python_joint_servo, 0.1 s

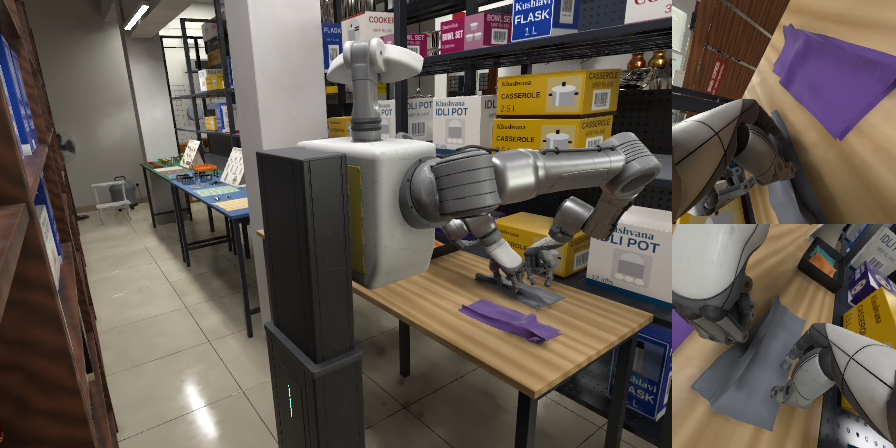R joints 89 32 -122 66 -27 40 108, 648 -50 36, -10 -20 -97, 5 98 -21, 17, tips 15 28 134, 16 74 136, 7 47 80, -11 43 71. L joints 83 38 -112 116 30 -37 29, 548 -7 35, 38 19 -91, 0 98 20, 17, tips 15 -27 134, 16 -74 135, 7 -47 80, -11 -43 71. Torso joints 733. Base. Camera -484 -735 597, 50 82 -28, 84 -54 -6
right.servo_j([1.545, 0.563, -2.122, 1.144, -0.473, 0.690, 1.891])
right.gripper.move(0.017)
right.move_thumb(0.015, 0.028, 0.134)
right.move_index(0.016, 0.074, 0.136)
right.move_middle(0.007, 0.047, 0.080)
right.move_ring(-0.011, 0.043, 0.071)
left.servo_j([1.452, 0.668, -1.955, 2.026, 0.530, -0.647, 0.512])
left.gripper.move(0.017)
left.move_thumb(0.015, -0.027, 0.134)
left.move_index(0.016, -0.074, 0.135)
left.move_middle(0.007, -0.047, 0.080)
left.move_ring(-0.011, -0.043, 0.071)
torso.move(0.733)
base.move(0.000, 0.000, 0.000)

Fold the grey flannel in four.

right.servo_j([1.551, 0.534, -2.122, 1.130, -0.468, 0.687, 1.907])
right.gripper.move(0.016)
right.move_ring(-0.011, 0.044, 0.071)
left.servo_j([1.455, 0.703, -1.966, 2.032, 0.533, -0.622, 0.491])
